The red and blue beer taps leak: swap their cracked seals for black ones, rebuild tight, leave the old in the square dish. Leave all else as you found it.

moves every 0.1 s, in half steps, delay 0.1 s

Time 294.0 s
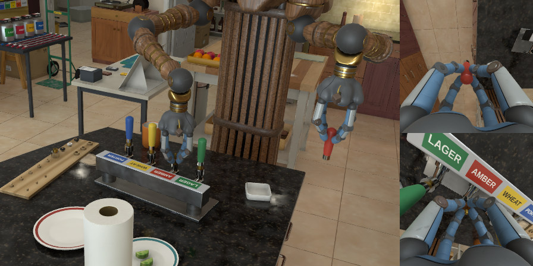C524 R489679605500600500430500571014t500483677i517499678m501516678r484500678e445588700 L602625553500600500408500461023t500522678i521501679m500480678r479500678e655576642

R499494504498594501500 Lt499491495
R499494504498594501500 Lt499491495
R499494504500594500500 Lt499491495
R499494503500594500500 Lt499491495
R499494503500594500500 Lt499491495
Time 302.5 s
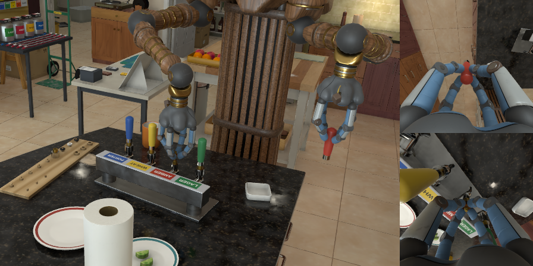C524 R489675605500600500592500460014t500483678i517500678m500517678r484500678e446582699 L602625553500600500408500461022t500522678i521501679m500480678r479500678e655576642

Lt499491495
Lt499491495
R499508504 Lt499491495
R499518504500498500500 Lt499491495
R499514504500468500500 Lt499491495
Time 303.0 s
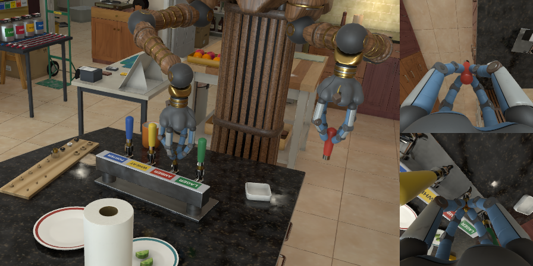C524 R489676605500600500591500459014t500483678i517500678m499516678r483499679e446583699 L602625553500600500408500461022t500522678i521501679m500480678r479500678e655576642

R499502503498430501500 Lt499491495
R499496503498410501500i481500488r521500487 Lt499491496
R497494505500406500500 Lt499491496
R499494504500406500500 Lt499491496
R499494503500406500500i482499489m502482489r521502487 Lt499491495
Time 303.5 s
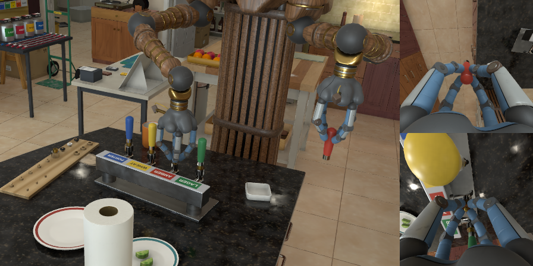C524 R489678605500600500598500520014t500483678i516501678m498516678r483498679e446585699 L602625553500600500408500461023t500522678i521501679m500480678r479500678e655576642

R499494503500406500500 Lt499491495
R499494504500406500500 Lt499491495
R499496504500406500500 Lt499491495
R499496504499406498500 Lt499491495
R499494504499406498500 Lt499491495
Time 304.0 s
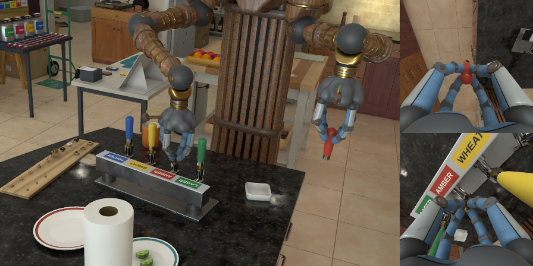C524 R489677605500600500545500589014t500483678i516500678m499516678r483499679e445585699 L602625553500600500408500461022t500522678i521501679m500480678r479500678e655576642

R499494504498406501500 Lt499491496
R499496504498406501500 Lt499491496
R499496503500406500500 Lt499491496
R499494503500406500500 Lt499491495
R499494504500406500500 Lt499491495
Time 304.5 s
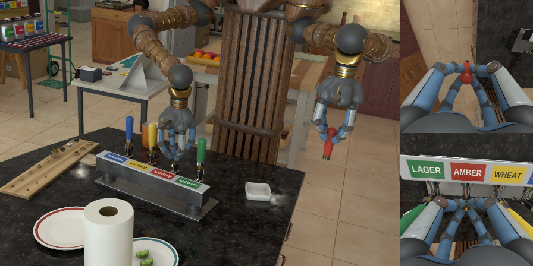C524 R489676605500600500458500591014t500483678i517500678m499516678r483499679e445586700 L602625553500600500408500461023t500522678i521501679m500480678r479500678e655576642

R499494504500406500500 Lt499491495
R499496504500406500500 Lt499491495
R499496504500406500500 Lt499491495
R499494503500406500500t500512493m502483490 Lt499491495
R499494503500406500500 Lt499491495
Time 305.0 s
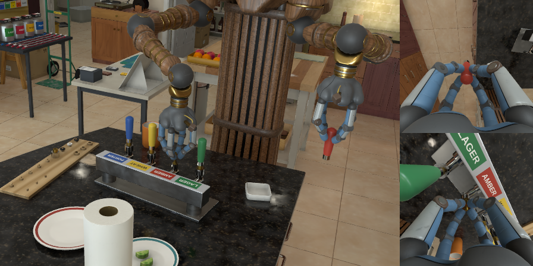C524 R489675605500600500403500523014t500483678i517500678m499516678r484499679e445586700 L602625553500600500408500461022t500522678i521501679m500480678r479500678e655576642

R499494504500406500500 Lt499491496
R499496504500406500500 Lt499491496
R499494503500406500500 Lt499491496
R499494503500406500500 Lt499491495
R499494503500406500500 Lt499491495
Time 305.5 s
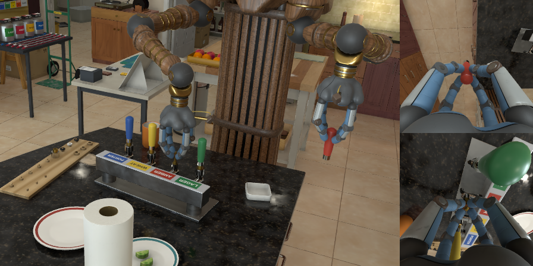C524 R489675605500600500422500437014t500483677i517499678m500516678r484500679e445586700 L602625553500600500408500461023t500522678i521501679m500480678r479500678e655576642

R499496504500406500500 Lt499491495
R499496504500418500500 Lt499491495
R499496504500454500500 Lt499491495
R499496504500486500500 Lt499491495
Lt499491496
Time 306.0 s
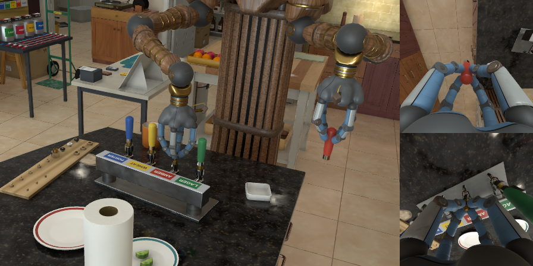C524 R489674605500600500485500401014t500483677i517499678m500516678r484500679e444586700 L602625553500600500408500461022t500522678i521501679m500480678r479500678e655576642

Lt499491496
R499502503 Lt499491496
R499512503i481500489m500483490 Lt499491495
R499518504500512500500 Lt499491495
R499510503500548500500 Lt499491495
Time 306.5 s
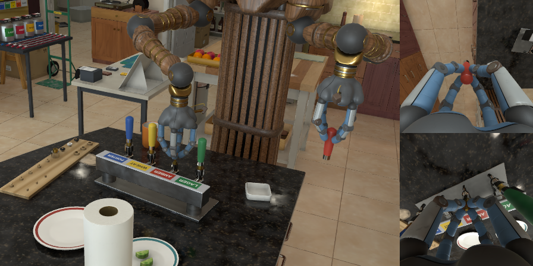C524 R489675605500600500485500401014t500483677i517499678m500516678r484500678e445587700 L602625553500600500408500461023t500522678i521501679m500480678r479500678e655576642

R499500503500580500500 Lt499491495
R499494504500592500500 Lt499491495
R499494504500594500500 Lt499491495
R499494504498594501500 Lt499491496
R499494504498594501500i481503489m498483490r520498488 Lt499491496
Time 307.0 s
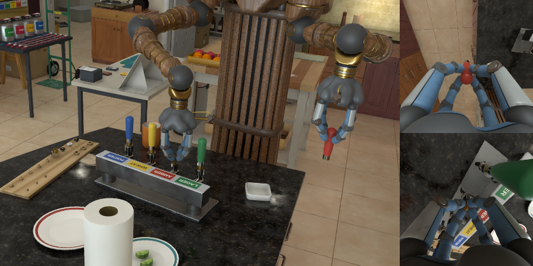C524 R489677605500600501425500434014t500483677i517498678m501516678r484501678e445587699 L602625553500600500408500461022t500522678i521501679m500480678r479500678e655576642

R499494503500594500500 Lt499491495
R499494503499594498500 Lt499491495
R499496504498594501500 Lt499491495
R499496504500594500500 Lt499491495
R499494504500594500500e511510494 Lt499491495
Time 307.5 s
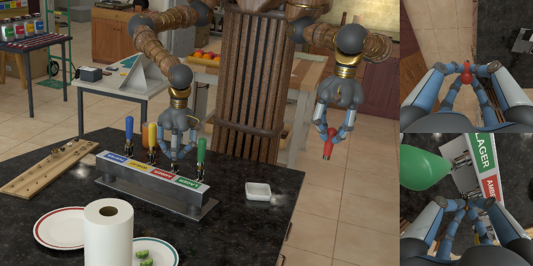C524 R489676605500600500402500518014t500483677i517500678m500516678r484500678e445586700 L602625553500600500408500461022t500522678i521501679m500480678r479500678e655576642

R499494504500594500500 Lt499491496
R499496504498594501500 Lt499491496
R499496503498594501500 Lt499491496
R499494504500594500500 Lt499491495
R499494504500594500500 Lt499491495
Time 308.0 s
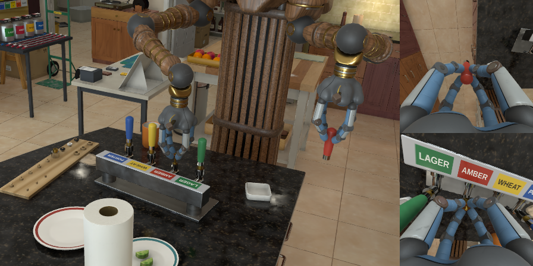C524 R489675605500600500453500588014t500483677i517500678m500516678r484500678e445586700 L602625553500600500408500461023t500522678i521501679m500480678r479500678e655576642

R499494504500594500500 Lt499491495
R499496504500594500500 Lt499491495
R499496503500594500500 Lt499491495
R499494503498594501500 Lt499491495
R499494504498594501500 Lt499491496
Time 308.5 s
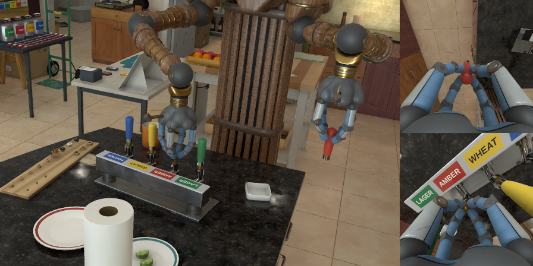C524 R489675605500600500540500592014t500483677i517500678m500516678r484500678e445584699 L602625553500600500408500461022t500522678i521501679m500480678r479500678e655576642

R499494504500594500500 Lt499491496
R499494503500594500500 Lt499491496
R499494503500594500500 Lt499491495
R499494504500594500500 Lt499491495
R499496504500594500500 Lt499491495
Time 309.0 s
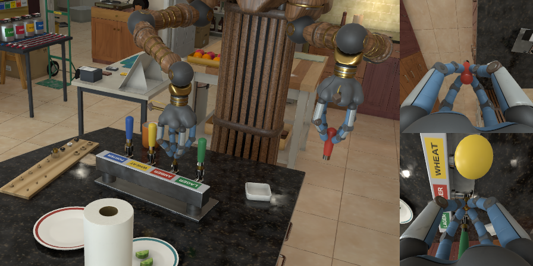C524 R489674605500600500597500525014t500483677i517500678m500516678r484500678e445582699 L602625553500600500408500461023t500522678i521501679m500480678r479500678e655576642

R499496504500594500500 Lt499491495
R499494504500570500500 Lt499491495
R499496503500530500500 Lt499491495
Lt499491496
Lt499491496
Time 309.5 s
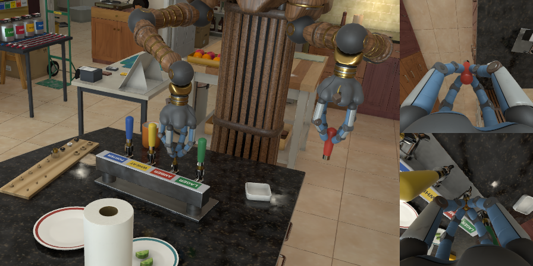C524 R489673605500600500591500459014t500483677i517500678m500516678r484500678e446581699 L602625553500600500408500461022t500522678i521501679m500480678r479500678e655576642

R499498504 Lt499491495
R499504504 Lt499491495
R499514504 Lt499491495
R499516504499476498500 Lt499491495
R499506504499436498500 Lt499491495
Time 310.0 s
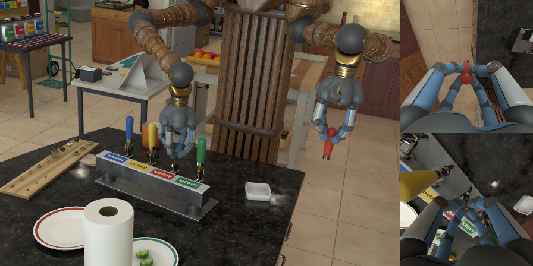C524 R489675605500600500591500459014t500483677i517500678m500516678r484500678e446582699 L602625553500600500408500461022t500522678i521501679m500480678r479500678e655576642

R499498504498412501500 Lt499491496
R499494504498406501500 Lt499491496
R499494503500406500500 Lt499491496
R499494503500406500500 Lt499491495
R499494504500406500500i481499489m501483490r521501487 Lt499491495
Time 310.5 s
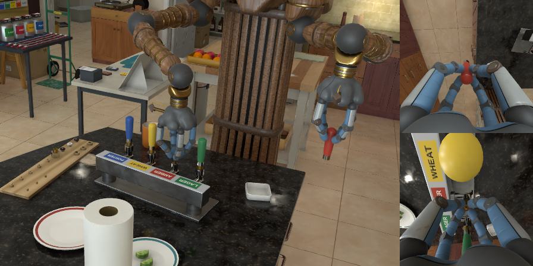C524 R489676605500600500594500534014t500483677i517501678m499516678r484499678e445583699 L602625553500600500408500461023t500522678i521501679m500480678r479500678e655576642

R499494504500406500500 Lt499491495
R499494503500406500500 Lt499491495
R499494503500406500500 Lt499491495
R499496504500406500500 Lt499491495
R499496504497406499500 Lt499491496
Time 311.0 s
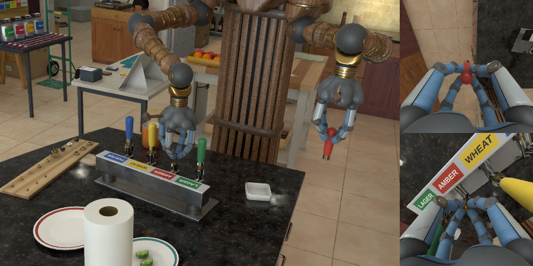C524 R489675605500600500531500595014t500483677i517500678m499516678r484499678e445584699 L602625553500600500408500461022t500522678i521501679m500480678r479500678e655576642

R499494504499406498500 Lt499491496
R499494504500406500500 Lt499491496
R499496504500406500500 Lt499491495
R499496503500406500500 Lt499491495
R499494503500406500500 Lt499491495
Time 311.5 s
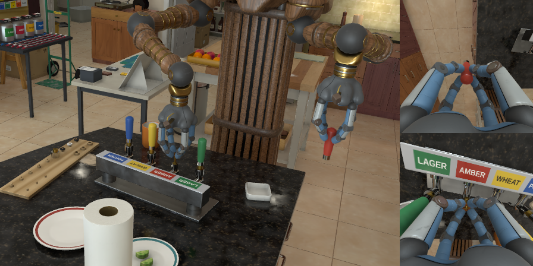C524 R489674605500600500445500583014t500483678i517500678m499516678r484499678e445585700 L602625553500600500408500461023t500522678i521501679m500480678r479500678e655576642

R499494504498406501500 Lt499491495i490500495
R499496504499406498500 Lt499491495
R499494504500406500500 Lt499491495
R499494504500406500500 Lt499491495i490499495
R499494503500406500500 Lt499491495
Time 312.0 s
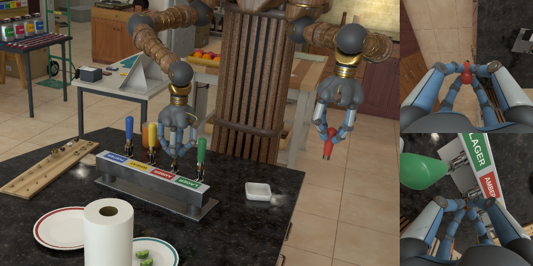C524 R489673605500600500400500508014t500483677i517500678m499516678r484499678e445585700 L602625553500600500408500461023t500522678i521502679m500480678r479500678e655576642

R499496503500406500500i481499489m501483490r521502487 Lt499491496
R499496504500406500500 Lt499491496
R499494504500406500500 Lt499491496
R499494504500406500500 Lt499491495
R499494503500406500500 Lt499491495
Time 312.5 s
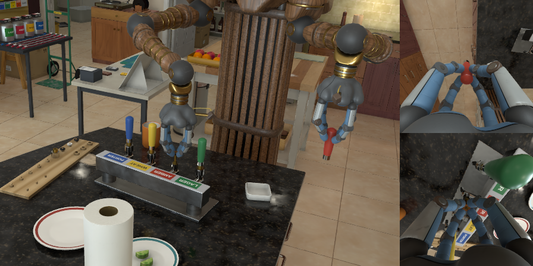C524 R489673605500600500432500427014t500483677i517499678m500516678r484500678e444585700 L602625553500600500408500461023t500522678i521502679m500480678r479500678e655576642

R499496503500414500500i481501489r520500488 Lt499491495
R499496504500446500500 Lt499491495
Lt499491495
Lt499491495
Lt499491496
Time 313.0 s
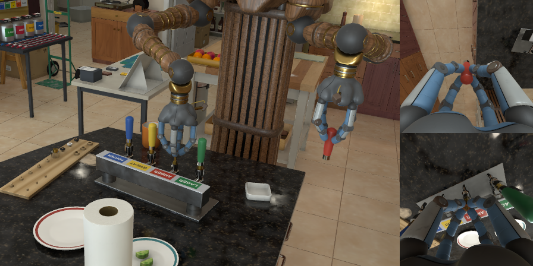C524 R489672605500600500486500401014t500483677i517499678m500516678r484500678e444585700 L602625553500600500408500461023t500522678i521501679m500480678r479500678e655576642

R499500503 Lt499491496
R499510503 Lt499491496
R499518504500506500500 Lt499491495
R499512504500540500500 Lt499491495
R499502503500576500500 Lt499491495
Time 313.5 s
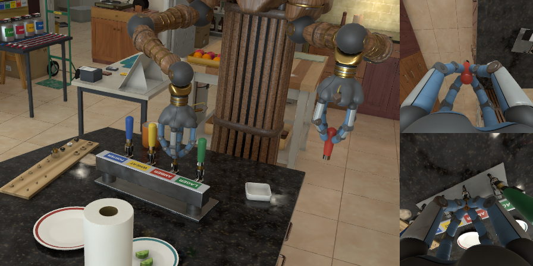C524 R489674605500600500484500401014t500483677i517499678m500516678r484500678e445587700 L602625553500600500408500461023t500522678i521501679m500480678r479500678e655576642

R499496503500592500500 Lt499491495
R499494504500594500500 Lt499491495
R499494504498594501500i481502489m498483491r520498488 Lt499491495
R499494504498594501500 Lt499491496
R499494504500594500500e511510494 Lt499491496
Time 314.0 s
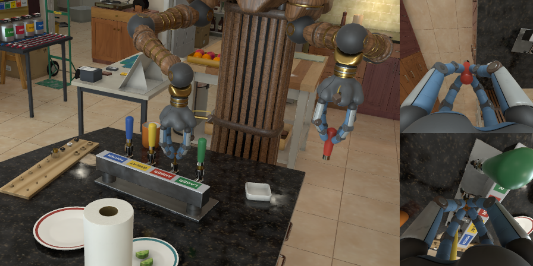C524 R489675605500600500416500445014t500483677i517498678m501516678r484501678e445586700 L602625553500600500408500461023t500522678i521501679m500480678r479500678e655576642

R499494503499594498500 Lt499491496
R499496503500594500500 Lt499491495
R499494504500594500500i481502489m498482489r520498488 Lt499491495
R499494504498594501500 Lt499491495
R499494504498594501500 Lt499491495
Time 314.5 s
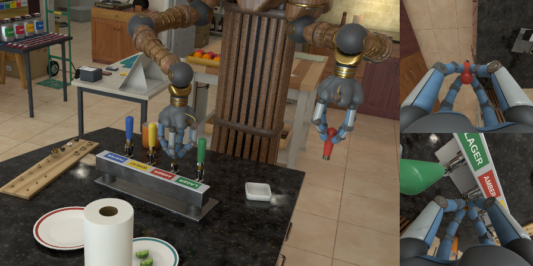C524 R489674605500600500405500532014t500483677i517499678m500517679r484500678e445586700 L602625553500600500408500461022t500522678i521501679m500480678r479500678e655576642

R499494504500594500500 Lt499491495
R499494504500594500500 Lt499491495
R499496504500594500500 Lt499491495
R499496504500594500500 Lt499491496r509500496
R499496503500594500500 Lt499491496
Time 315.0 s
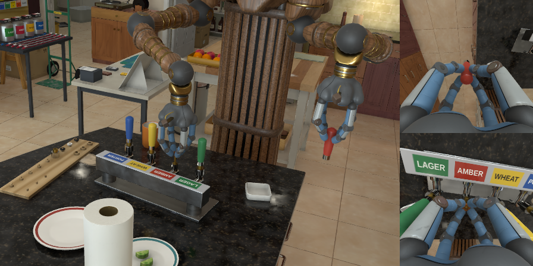C524 R489673605500600500466500594014t500483677i517500678m500516678r484499678e445584700 L602625553500600500408500461023t500522678i521501679m500480678r479500678e655576642

R499494503498594501500 Lt499491496
R499494504498594501500 Lt499491495
R499494504500594500500 Lt499491495
R499496503500594500500 Lt499491495
R499496503500594500500m500482490r520500488 Lt499491495
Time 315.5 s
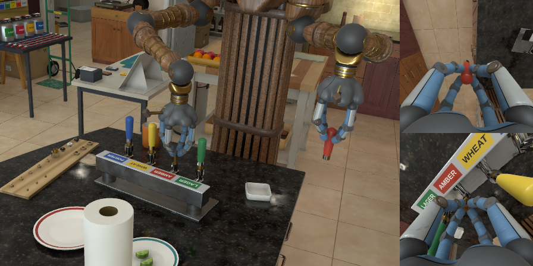C524 R489672605500600500553500585014t500483677i517500678m499516678r484499678e445583700 L602625553500600500408500461023t500522678i521501679m500480678r478500679e655576642

R499494504500594500500 Lt499491495
R499494504500594500500 Lt499491495
R499496504500594500500 Lt499491495
R499496504500594500500 Lt499491495
R499494504500594500500 Lt499491495
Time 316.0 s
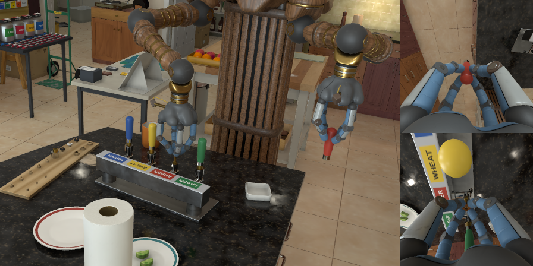C524 R489672605500600500599500510014t500483677i517500678m500517679r484500678e445581699 L602625553500600500408500461023t500522678i521501679m500480678r479500679e655576642

R499494503500576500500e511508494 Lt499491495
R499496503500538500500 Lt499491496
Lt499491496
Lt499491495
Lt499491495
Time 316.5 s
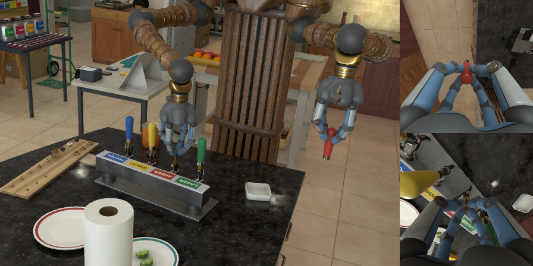C524 R489671605500600500591500458014t500483677i517500678m500517679r484500678e445581699 L602625553500600500408500461023t500522678i521502679m500480678r478500679e655576642

R499502504 Lt499491495
R499512504 Lt499491495
R499516504497482499500 Lt499491495
R499508504497444499500 Lt499491495
R499498503500416500500i481500489m501482489r520500488 Lt499491496
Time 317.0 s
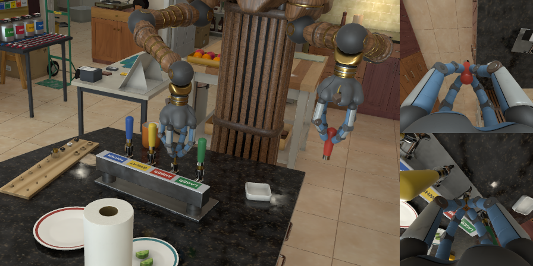C524 R489674605500600500593500464014t500483677i517500678m500517679r484500678e445582699 L602625553500600500408500461023t500522678i521501679m500480678r479500679e655576642

R499496503500406500500 Lt499491496
R499496504500406500500 Lt499491496
R499496504500406500500 Lt499491495
R499496504498406501500 Lt499491495
R499496504498406501500 Lt499491495
